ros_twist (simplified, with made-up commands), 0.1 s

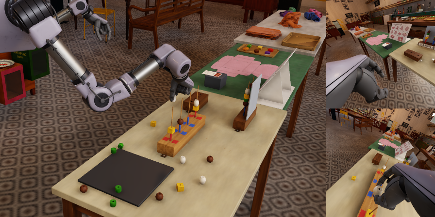R 581 -245 241, -13 21 -97, 90 44 -3, 10, tips 14 29 124, 22 63 125, 5 44 63, -12 42 56, -28 39 51. L 550 400 333, 4 -37 -93, -97 -23 6, 18, tips 15 -24 124, 22 -69 126, 5 -44 74, -11 -40 66, -27 -38 59. Base. Camera -239 -1398 857, 50 75 -43, 85 -53 6

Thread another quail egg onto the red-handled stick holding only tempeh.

right_twist: {linear: {x: -0.008, y: -0.115, z: 0.004}, angular: {x: 0.00, y: 0.00, z: 0.00}}
right_gripper: {position: 0.000}
right_thumb: {thumb_x: 0.000, thumb_y: 0.000, thumb_z: 0.000}
right_index: {index_x: 0.000, index_y: 0.000, index_z: 0.000}
right_middle: {middle_x: 0.000, middle_y: 0.000, middle_z: 0.000}
right_ring: {ring_x: 0.000, ring_y: 0.000, ring_z: 0.000}
right_little: {little_x: 0.000, little_y: 0.000, little_z: 0.000}
left_twist: {linear: {x: 0.000, y: 0.000, z: 0.000}, angular: {x: 0.00, y: 0.00, z: 0.00}}
left_gripper: {position: 0.018}
left_thumb: {thumb_x: 0.000, thumb_y: 0.000, thumb_z: 0.000}
left_index: {index_x: 0.000, index_y: 0.000, index_z: 0.000}
left_middle: {middle_x: 0.000, middle_y: 0.000, middle_z: 0.000}
left_ring: {ring_x: 0.000, ring_y: 0.000, ring_z: 0.000}
left_little: {little_x: 0.000, little_y: 0.000, little_z: 0.000}
cmd_vel: {linear: {x: 0.000, y: 0.000}, angular: {z: 0.00}}
